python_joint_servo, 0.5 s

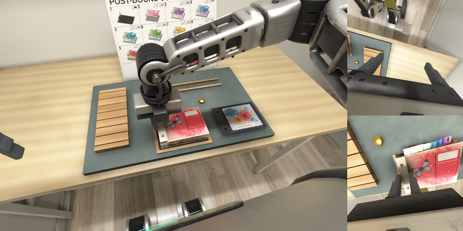R joints 92 24 -106 111 -94 75 91, 361 -48 855, 0 0 -100, -5 -100 0, 21. L joints 97 78 -79 138 -76 101 -118, 280 270 1000, 0 0 -100, 0 100 0, 110. Torso joints 383. Base. Head -15 54. Camera 110 -19 1246, 56 -15 -81, -26 -96 0
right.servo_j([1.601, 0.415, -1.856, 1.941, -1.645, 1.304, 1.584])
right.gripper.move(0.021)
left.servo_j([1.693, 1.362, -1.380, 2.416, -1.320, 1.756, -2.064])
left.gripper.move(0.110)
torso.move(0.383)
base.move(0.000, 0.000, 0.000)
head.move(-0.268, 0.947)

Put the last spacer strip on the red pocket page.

right.servo_j([1.591, 0.416, -1.864, 1.943, -1.659, 1.296, 1.588])
right.gripper.move(0.000)
head.move(-0.265, 0.947)
